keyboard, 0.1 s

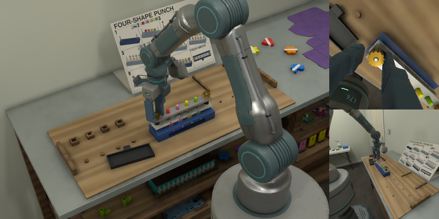R -60 1063 1243, 0 100 0, 54 0 84, 37. Base. Camera 1174, -2 65 76, 100 4 0

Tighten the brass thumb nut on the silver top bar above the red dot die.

> a2 r2 w2 q10 z6
